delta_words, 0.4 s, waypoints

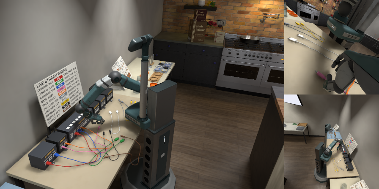R -329 1136 1556, -1 96 28, 100 0 4, 14, tips 18 26 107, 18 67 108, 6 44 74. Base. Camera 2043, 2 48 88, 100 -3 0

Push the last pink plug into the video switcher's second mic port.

R right 1 down 54 away 17 tipaway 1 cw 3 open 1t500500500i500500500m500499499 B500500500
